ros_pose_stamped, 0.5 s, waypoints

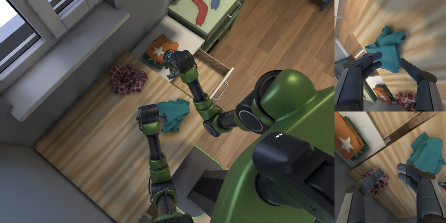R 485 -309 972, 9 1 -100, -89 45 -8, 30, tips 0 -24 146, 12 23 146, -12 24 146. L 375 -93 879, -25 -43 -87, 57 66 -49, 35, tips 0 26 145, 12 -26 147, -12 -26 147. Base. Camera 210 106 1918, 15 -24 -96, -79 -61 3
right_pose: {position: {x: 0.4846, y: -0.3090, z: 0.9724}, orientation: {x: -0.526, y: 0.850, z: -0.021, w: 0.041}}
right_gripper: {position: 0.0304}
right_thumb: {thumb_x: 0.0000, thumb_y: -0.0243, thumb_z: 0.1456}
right_index: {index_x: 0.0115, index_y: 0.0229, index_z: 0.1464}
right_middle: {middle_x: -0.0115, middle_y: 0.0236, middle_z: 0.1465}
left_pose: {position: {x: 0.3752, y: -0.0927, z: 0.8793}, orientation: {x: -0.330, y: -0.908, z: 0.252, w: 0.049}}
left_gripper: {position: 0.0350}
left_thumb: {thumb_x: 0.0000, thumb_y: 0.0264, thumb_z: 0.1453}
left_index: {index_x: 0.0115, index_y: -0.0257, index_z: 0.1467}
left_middle: {middle_x: -0.0115, middle_y: -0.0257, middle_z: 0.1465}
base: {forward: 0.0000, left: 0.0000, turn_left: 0.000}

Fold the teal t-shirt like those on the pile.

right_pose: {position: {x: 0.4847, y: -0.3092, z: 0.9722}, orientation: {x: -0.526, y: 0.850, z: -0.021, w: 0.041}}
right_gripper: {position: 0.0306}
right_thumb: {thumb_x: 0.0000, thumb_y: -0.0241, thumb_z: 0.1456}
right_index: {index_x: 0.0115, index_y: 0.0225, index_z: 0.1468}
right_middle: {middle_x: -0.0115, middle_y: 0.0232, middle_z: 0.1469}
left_pose: {position: {x: 0.3672, y: -0.1054, z: 0.8340}, orientation: {x: -0.259, y: -0.917, z: 0.291, w: 0.080}}
left_gripper: {position: 0.0362}
left_thumb: {thumb_x: 0.0000, thumb_y: 0.0270, thumb_z: 0.1452}
left_index: {index_x: 0.0115, index_y: -0.0267, index_z: 0.1466}
left_middle: {middle_x: -0.0115, middle_y: -0.0265, middle_z: 0.1468}
base: {forward: -0.0006, left: -0.0001, turn_left: 0.000}
